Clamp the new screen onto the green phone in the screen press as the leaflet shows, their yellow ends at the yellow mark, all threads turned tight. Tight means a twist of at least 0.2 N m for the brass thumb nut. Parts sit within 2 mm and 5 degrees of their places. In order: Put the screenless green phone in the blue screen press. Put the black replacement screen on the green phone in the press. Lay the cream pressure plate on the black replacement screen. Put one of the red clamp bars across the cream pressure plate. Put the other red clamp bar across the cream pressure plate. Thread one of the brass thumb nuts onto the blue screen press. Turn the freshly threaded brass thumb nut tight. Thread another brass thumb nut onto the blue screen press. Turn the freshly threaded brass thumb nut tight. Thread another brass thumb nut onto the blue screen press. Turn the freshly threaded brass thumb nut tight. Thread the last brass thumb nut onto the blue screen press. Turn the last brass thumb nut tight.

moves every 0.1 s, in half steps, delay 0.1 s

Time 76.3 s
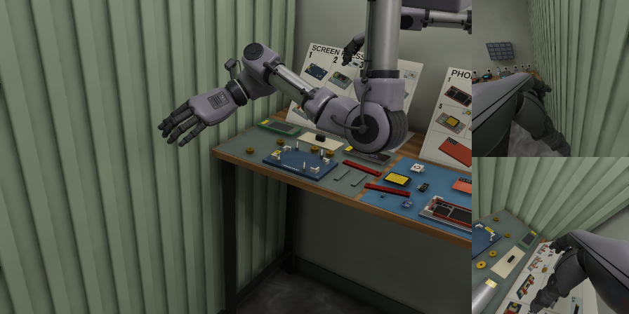C527 R602621643500600500420500561096t515488623i526605624m505606625r484606622l460602603e696571595 L471620521442578522563526573096t515512623i526395624m505394625r484394622l460398603e568594464

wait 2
Rr501490501l500498501
Rr504458494l505476507
Rr505437467l511447495
Rr504448447l512439467
Rr501477457l507461453
Rr500496478l502489465
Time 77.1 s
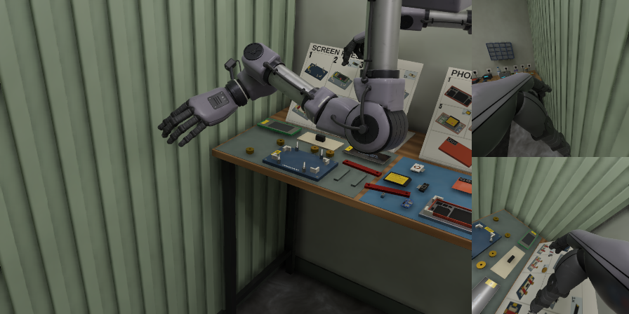C527 R602621643500600500420500561096t515488623i526605624m505606625r489551603l469561606e696571595 L471620521442578522563526573096t515512623i526395624m505394625r484394622l460398603e568594464

Rr500499493l499502485
Rr500500495l500501494
B501504503
Rr500501498 B505513509
B510525518
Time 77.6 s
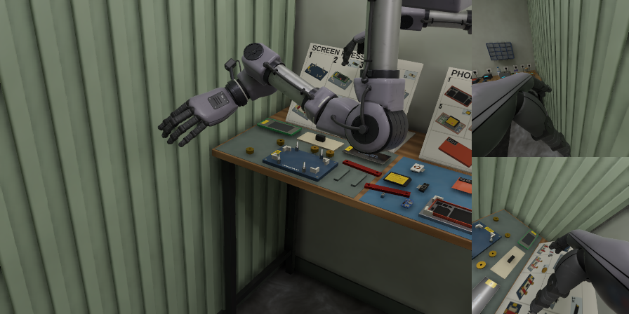C527 R602621643500600500420500560096t515488623i526605624m505606625r489540567l473538560e696571595 L471620521442579522563526573096t515512623i526395624m505394625r484394622l460398603e568594464

B515537527
B518548534
B521556540
B522560543
B522560543
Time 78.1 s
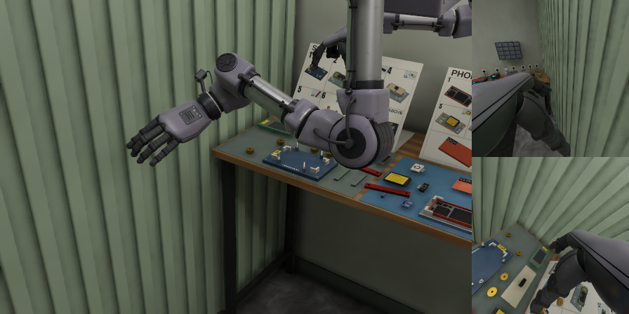C527 R572621629500600500414500552096t515488623i526605624m505606625r489540566l473537560e670571592 L454620494440578516555526580096t515512623i526395624m505394625r484394622l460398603e556594448

B521558541
B520554539
B517545533
B513535526
B508523516
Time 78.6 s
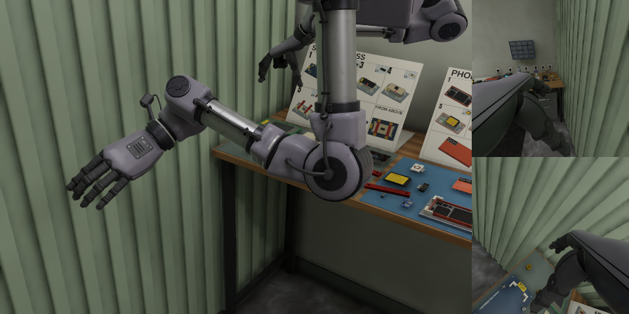C527 R532621605500600500408500539096t515488623i526605624m505606625r489540566l473537560e635571582 L435620454438578507543526587096t515512623i526395624m505394625r484394622l460398603e543594424

B504510507
hold
hold
hold
hold
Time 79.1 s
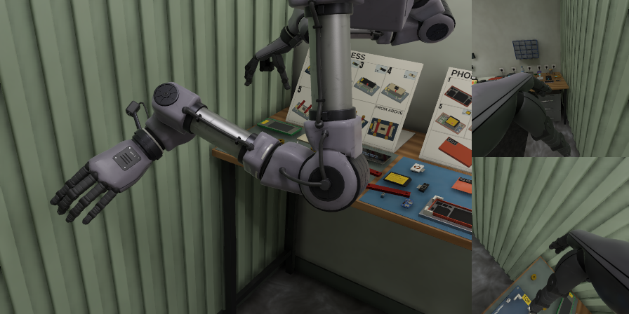C527 R525621600500600500407500536096t515488623i526605624m505606625r489540566l473537560e628571580 L433620447438579505540526588096t515512623i526395624m505394625r484394622l460398603e541594419

hold
R504510512502510501500t500501500i500499500m500499500
R507522525504522502500t500504501i500496501m500495500
R511530532506532502500t500508501i499493501m500492500
R511532537507536503500t500509501i499493501m500495500
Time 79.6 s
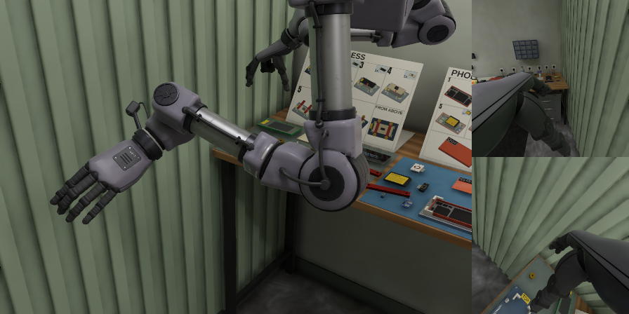C527 R525622601500600501409499541096t515489623i526604625m505606625r489540566l473537560e628573577 L433620446438578505540526588096t515512623i526395624m505394625r484394622l460398603e541594419

R511536541509538504500i499495500m500495500
R513536542509540504500t500501500i500501500m500499500
R514536540507538505500t500508501i500497500m500495500r500500499l500500499
R513536542507538505500t500501500i500499500m500499500r500500499l500500499
R512536544509538506500t500503500i500499500m500499500
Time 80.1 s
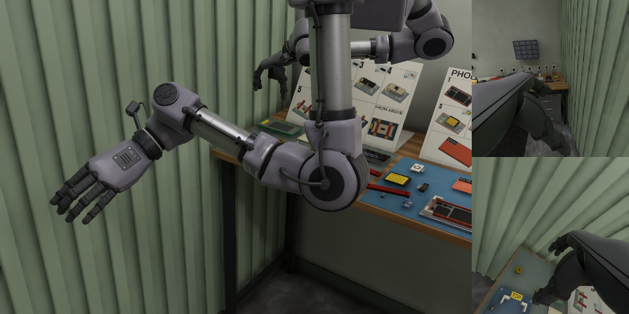C527 R528632613497600508429493571084t515498625i525598626m505598625r489540566l473537560e625579567 L433620446438578505540526588096t515512623i526395624m505394625r484394622l460398603e541594419

R511536541508540507500t500497500i500499500m500499500r500500501l500500501
R513538542508540507500t500498500i500499500r500500501l500500501
R513536542508538507500
R513536542508538507500
R511534541506538507500
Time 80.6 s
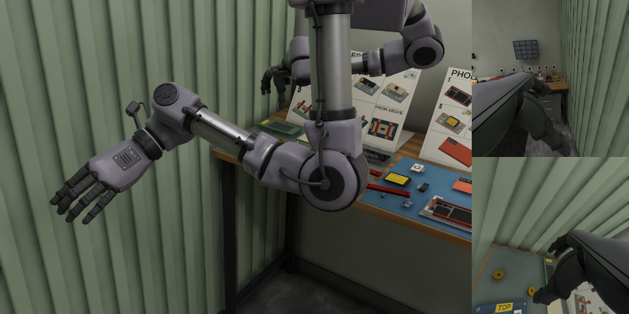C527 R531641624495599515459485590081t515499625i525595626m505595625r489540566l473537560e619584564 L433620446438578505540526588096t515512623i526395624m505394625r484394622l460398603e541594419

R513536542505538509500
R511536541507538509500
R513538542507538509500
R511536541506538511500
R513536542506538511500
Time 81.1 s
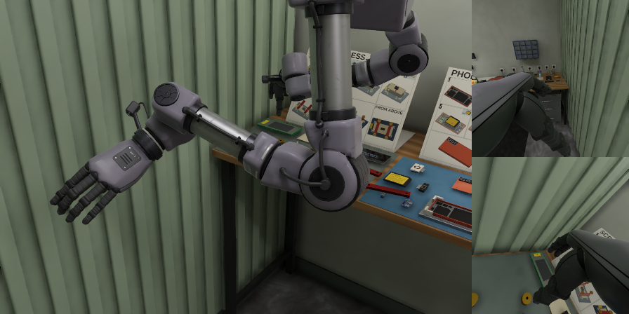C527 R534651635494597522493478597081t515499625i525595626m505595625r489540566l473537560e610589565 L433620446438578505540526588096t515512623i526395624m505394625r484394622l460398603e541594419

R514534540504536510500
R511536541504538512500
R511534541505536513500
R511536541505538513500
R514536540504536512500
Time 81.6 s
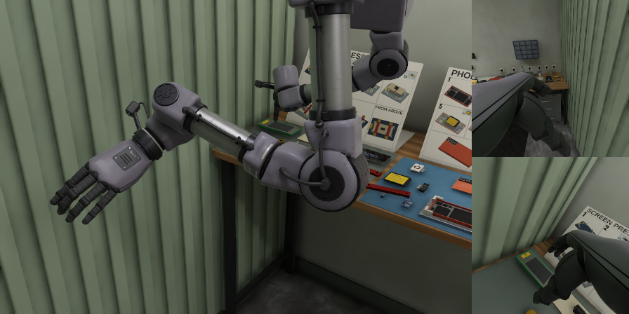C527 R537659646491596528525475594081t515499625i525595626m505595625r489540566l473537560e599592569 L433620446438578505540526588096t515512623i526395624m505394625r484394622l460398603e541594419

R512532539504534512500
R511530537504532512500
R508524529503526510500
R506518522501518507500
R505510513503512503500
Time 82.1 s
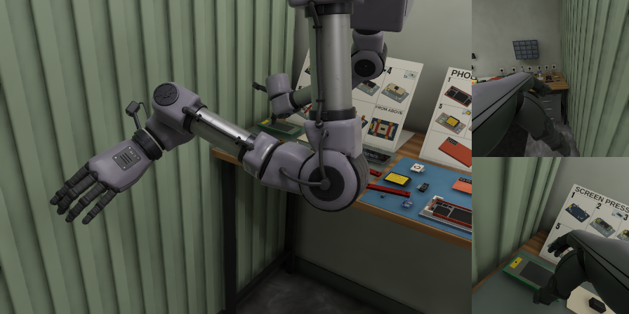C527 R540669657489593534557478579081t515499625i525595626m505595625r489540566l473537560e587594574 L433620446438578505540526588096t515512623i526395624m505394625r484394622l460398603e541594419

R502504505
R500502500500502500500
hold
hold
R498504506492498499500
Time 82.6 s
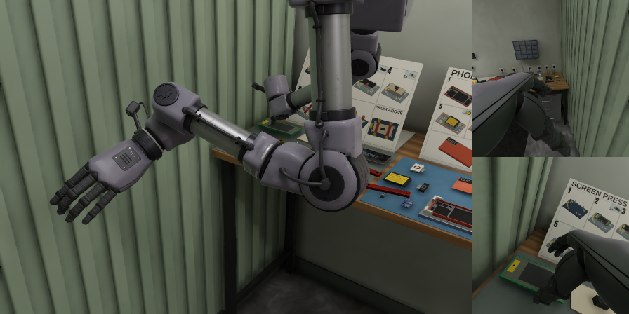C527 R541670659490593536562478575081t515499625i525595626m505595625r489540566l473537560e584594575 L433620446438578505540526588096t515512623i526395624m505394625r484394622l460398603e541594419

R496510509483498495500
R496514516477500493500
R495518517473500493500
R494520519471500492500
R494518519471500491500
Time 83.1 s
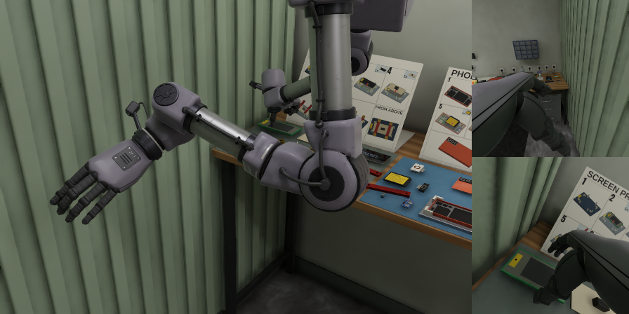C527 R540674661494598518561489579081t515499625i525595626m505595625r489540566l473537560e580593579 L433620446438578505540526588096t515512623i526395624m505394625r484394622l460398603e541594419

R495516517473500491500
R497516514477500493500
R499520508486500497500
R499526502
R501526498
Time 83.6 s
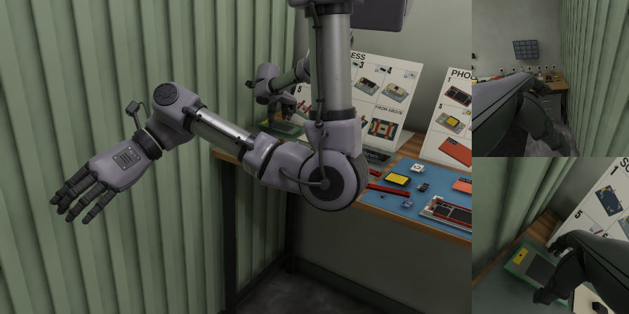C527 R539679664499600500560501580081t515499625i525595626m505595625r489540566l473537560e567590587 L433620446438578505540526588096t515512623i526395624m505394625r484394622l460398603e541594419

R498518499
hold
hold
hold
Rm500498500
Rt500504500i500496500m500495500
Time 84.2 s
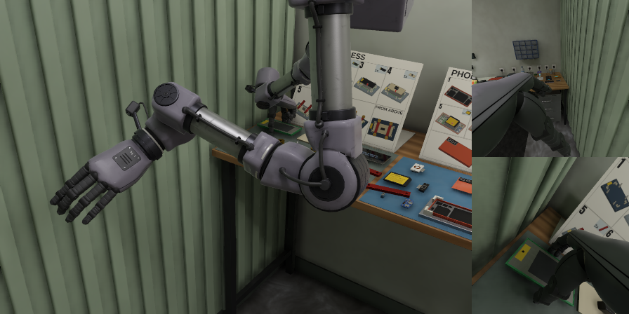C527 R539682664500600500560501580081t515499625i525595626m505595625r489540566l473537560e563589587 L433620446438578505540526588096t515512623i526395624m505394625r484394622l460398603e541594419

Rt500507500i499493500m500492500
Rt500510500i499490500m500495500
Rt500503500i500497500m500499500
Rt500498500i500501500m500499500
Rt500507500i500497500m500495500r500500499l500500499
Rt501517499i499492500m500491499r500500497l500500497
Rt501524498i499489500m500488498
Rt501522498i499489500r500500497
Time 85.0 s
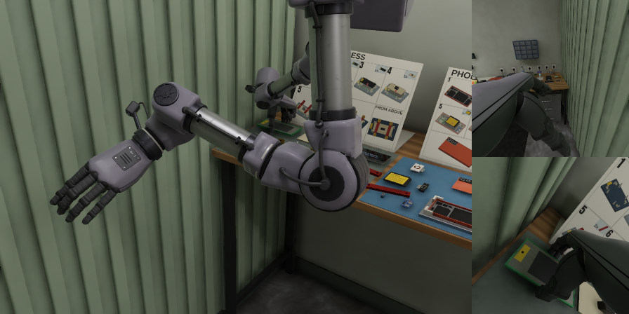C527 R539682664499600500560501580066t515507625i524588626m505588625r489540565l473537559e563589587 L433620446438578505540526588096t515512623i526395624m505394625r484394622l460398603e541594419

Rt501523497i499487499m500486498r500500497l500500498
Rl500500498
Rr500500497l500500498
R500500500t502523498i499489500m500488498r500500497l500500498
Rt502521499i499490500m500489499l500501498
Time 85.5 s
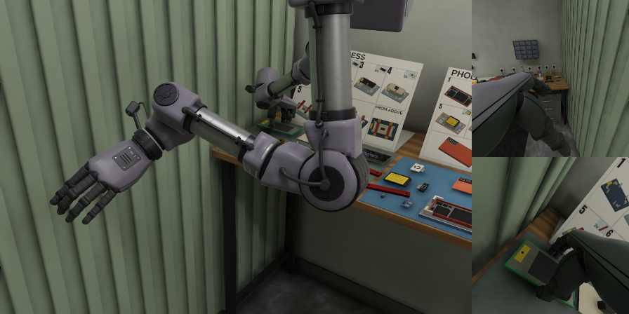C527 R539683664500600500560501580064t514507624i524586625m505586625r489540560l473537555e563589587 L433620446438578505540526588096t515512623i526395624m505394625r484394622l460398603e541594419

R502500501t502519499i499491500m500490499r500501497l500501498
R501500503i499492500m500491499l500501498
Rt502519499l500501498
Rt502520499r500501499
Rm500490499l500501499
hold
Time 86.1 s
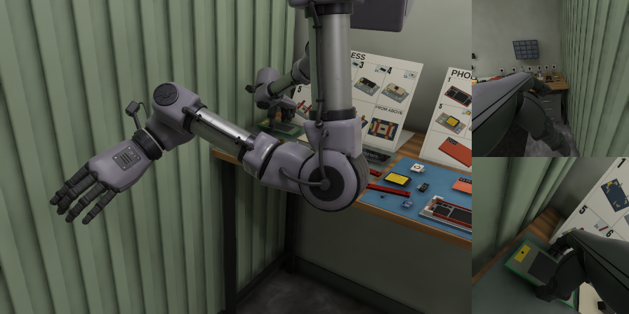C527 R539683664500600500560501580065t515506624i524586626m505586625r488541557l473539552e563589587 L433620446438578505540526588096t515512623i526395624m505394625r484394622l460398603e541594419

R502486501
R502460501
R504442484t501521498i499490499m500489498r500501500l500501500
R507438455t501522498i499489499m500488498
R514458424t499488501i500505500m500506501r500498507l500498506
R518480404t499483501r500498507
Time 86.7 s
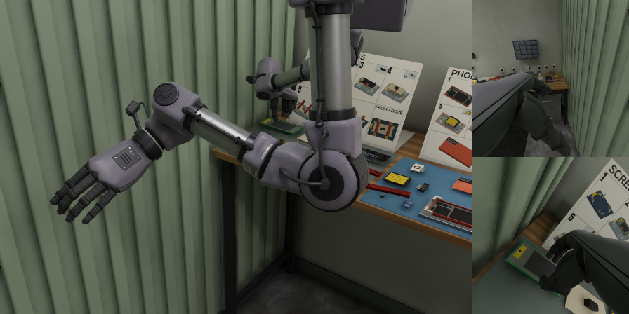C527 R540672661499600500560500580035t516526623i523577625m505576624r488543556l472540551e576591585 L433620446438578505540526588096t515512623i526395624m505394625r484394622l460398603e541594419

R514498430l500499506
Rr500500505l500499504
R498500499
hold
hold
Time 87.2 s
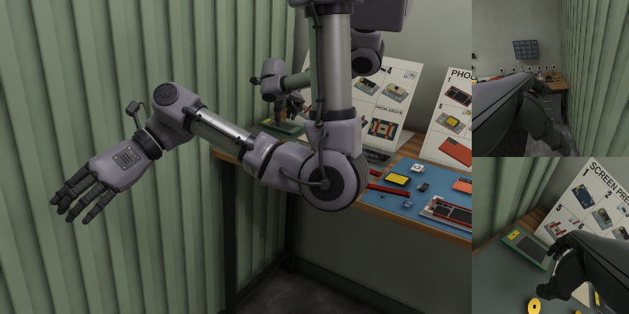C527 R542669648499600500560500580060t515509624i524584625m505584625r489540565l473537559e587593577 L433620446438578505540526588096t515512623i526395624m505394625r484394622l460398603e541594419

R501492503512500503500t500499500i500501500m500502500
R501484507523500507500t500495500i500505500m500505500
R501482509529500508500t500492500i501508500m500508500
R500482517535502510500t500491500i501509500m500509500
R498488536535502510500
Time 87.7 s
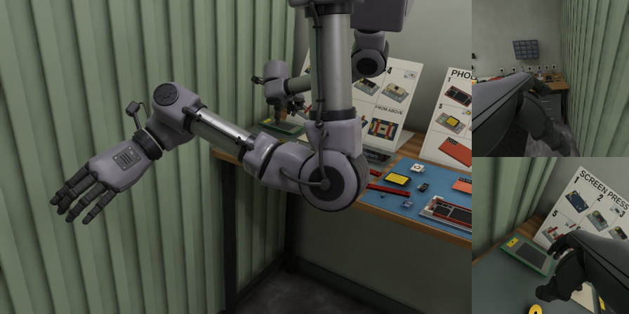C527 R543667649496599513560492579068t515505624i524589625m505589625r489541566l473537559e590593575 L433620446438579505540526588096t515512623i526395624m505394625r484394622l460398603e541594419

R501500550531504508500
R500514552521504506500
R499528539511502505500
R500524522
R501512509
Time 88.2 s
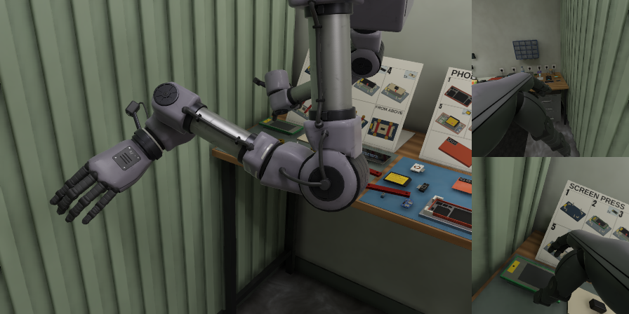C527 R542668661490593535563479574081t515499624i525595625m505595625r489541566l473537559e585593576 L433620446438578505540526588096t515512623i526395624m505394625r484394622l460398603e541594419

hold
hold
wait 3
R498500499
hold
hold
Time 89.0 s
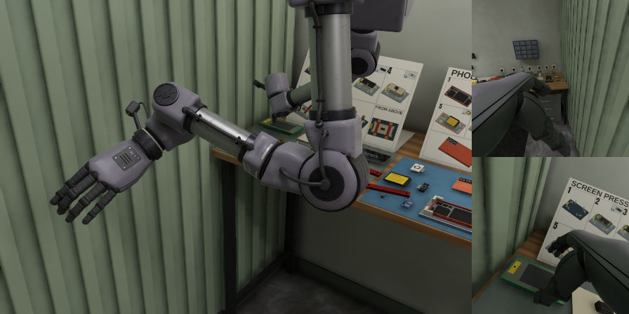C527 R542670662490593536563478574081t515499624i525595625m505595625r489541566l473537559e584593577 L433620446438578505540526588096t515512623i526395624m505394625r484394622l460398603e541594419

hold
R500506504493500497500
R498512510484500496500
R496514516476500495500
R495516517473500493500
R495520517471500491500
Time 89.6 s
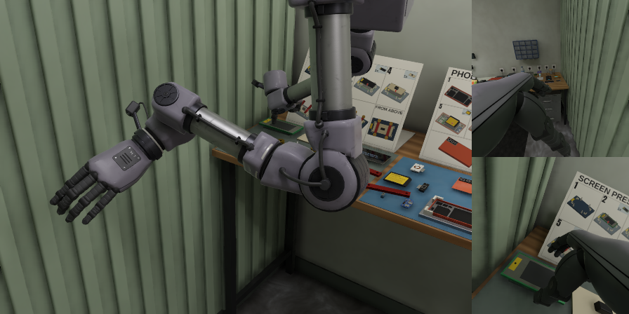C527 R542672663492596529563483576081t515499624i525595625m505595625r489541566l473537559e581593580 L433620446438578505540526588096t515512623i526395624m505394625r484394622l460398603e541594419

R495520517471500491500
R496518516474502494500
R497516514479502494500
R499522508486500497500
R498528504
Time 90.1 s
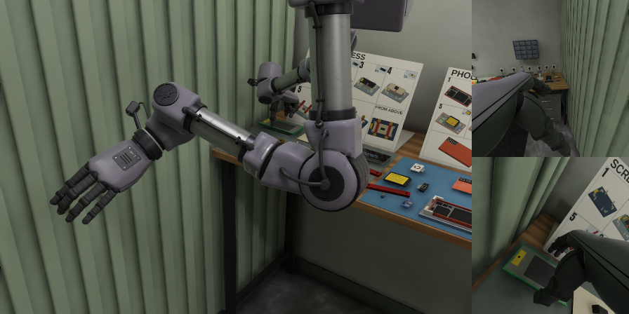C527 R541677666499600503563498578081t515499624i525595625m505595625r489541566l473537559e568590588 L433620446438578505540526588096t515512623i526395624m505394625r484394622l460398603e541594419

R501526498
R499518497
hold
hold
hold
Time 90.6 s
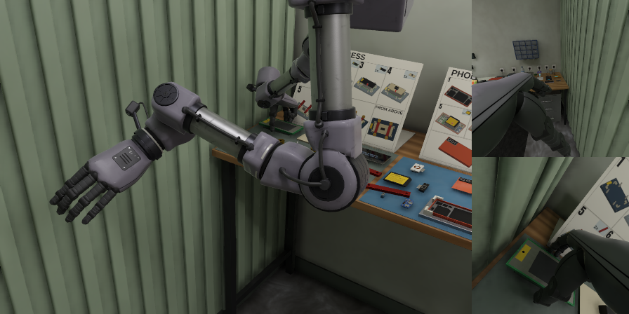C527 R541682667500600500562500578081t515499624i525595625m505595625r489541566l473537559e561588589 L433620446438578505540526588096t515512623i526395624m505394625r484394622l460398603e541594419

Rt500504500i500498500m500498500
Rt500507500i500495500m500495500
Ri499492500m500492500
Rt500506500i500495500m500495500
Rt500505500i500499500m500495500
Rt500507500i500498500m500498499r500500499
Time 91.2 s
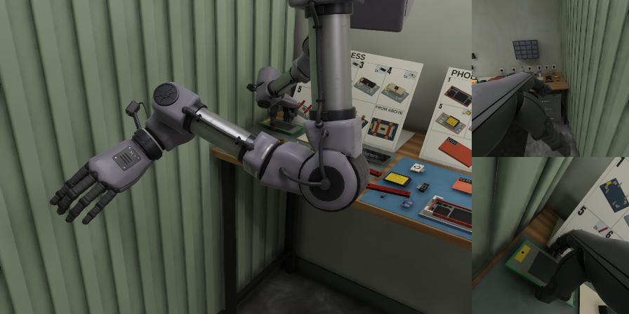C527 R541682667500600500563500578069t515505624i524589625m505589625r489541566l473537559e561588589 L433620446438578505540526588096t515512623i526395624m505394625r484394622l460398603e541594419

Rt501515500i500493500m500494499r500500497l500500498
Rt501524498i499488500m500490498
R500500500m500489499r500500497l500500497
Rt501524498i499487500m500487499r500500497
Rt502523498m500488499l500500498
Rt502522498i499488500r500500497l500500498
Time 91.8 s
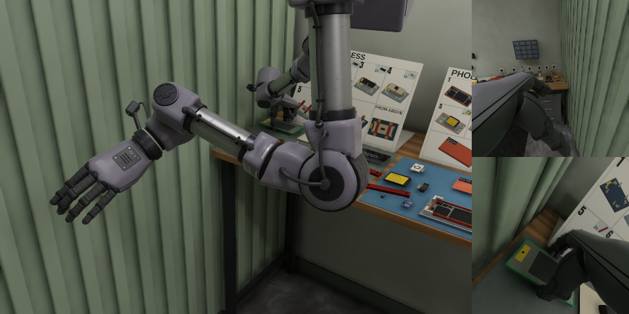C527 R541682667500600500563500578065t515508624i524588625m505588625r489541563l473537557e561588589 L433620446438578505540526588096t515512623i526395624m505394625r484394622l460398603e541594419

Rt502521498i499489500m500489499l500500498
R500496500m500490499r500501497l500500498
R500476500t502520498i499490500r500501497l500501498
R501452498
R504438480
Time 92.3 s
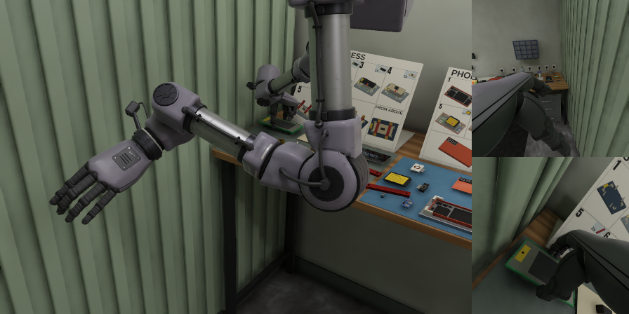C527 R541679666500600501563500578065t515508624i524587626m505588625r488542557l473538553e563589589 L433620446438578505540526588096t515512623i526395624m505394625r484394622l460398603e541594419

R507440455t502521498r500501499l500501498
R511460427498498499500
R514484407
R514500396
R514502396498500499500l500501500
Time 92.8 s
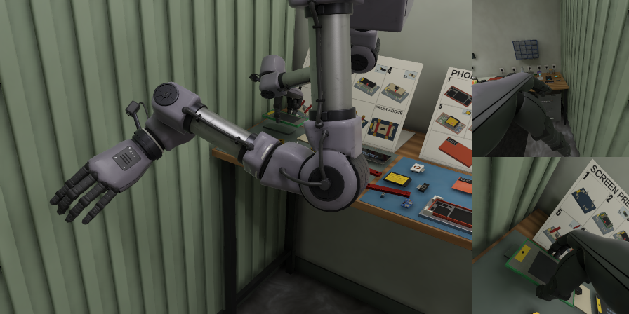C527 R543669650500600500562500578065t515508624i524588626m505588625r488543556l473539551e585592581 L433620446438579505540526588096t515512623i526395624m505394625r484394622l460398603e541594419

R515500400
R515500400498498499500
R514502396
R516502398
R514500398
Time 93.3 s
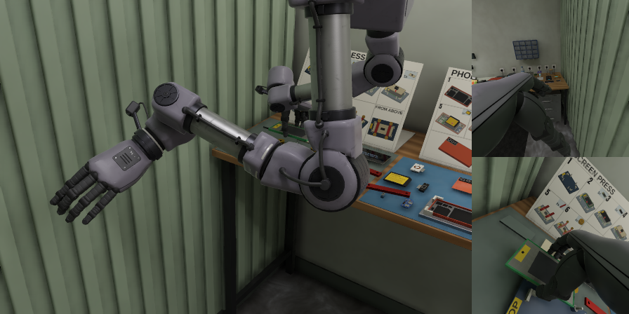C527 R548669623501600500561500579065t515508624i524588626m505588625r488543556l472540551e596595562 L433620446438578505540526588096t515512623i526395624m505394625r484394622l460398603e541594419

R514502402
R513510410
R513518425
R507528455
R502536484
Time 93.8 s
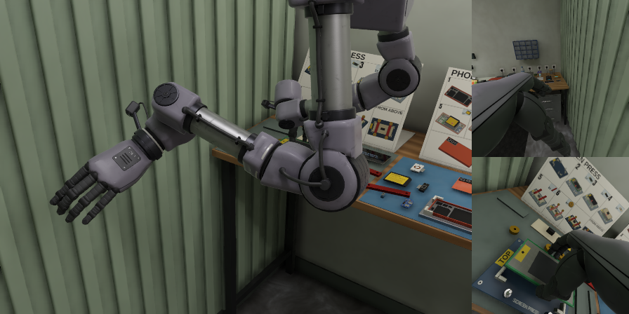C527 R551671600501600500561500579065t515508624i524588626m505588625r488543556l472540551e600594540 L433620446438578505540526588096t515512623i526395624m505394625r484394622l460398603e541594419

R498526499
R499510502
R500502500
hold
R500500500
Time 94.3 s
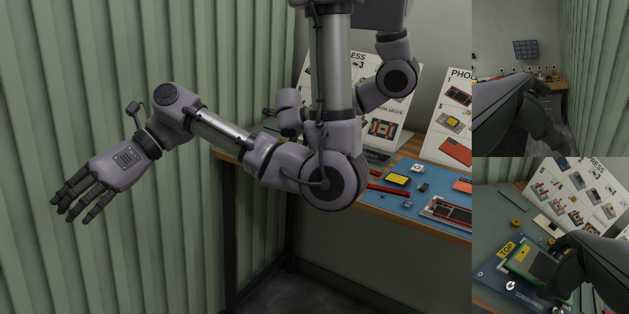C527 R551676599501600500561500579065t515508624i524588626m505588625r488543556l472540551e598594539 L433620446438578505540526588096t515512623i526395624m505394625r484394622l460398603e541594419

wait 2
R500500500498498499500
R498504504
R500506504
R499506502
R500508500
